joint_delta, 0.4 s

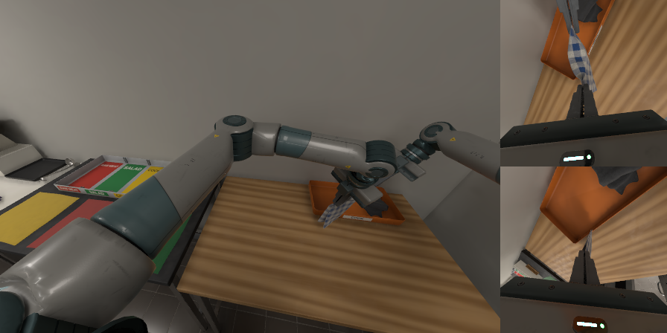R joints 91 34 -91 56 -58 86 61, 738 -233 1022, -14 49 -86, -67 -69 -29, 2. L joints 94 -1 -93 89 -107 88 44, 632 -131 1016, 36 2 -93, -67 -69 -28, 3. Torso joints 729. Base. Camera 140 27 1470, 76 27 -59, 34 -94 0

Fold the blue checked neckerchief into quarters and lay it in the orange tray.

R475536525529465300591498 L506486445357435412225498 B500500500
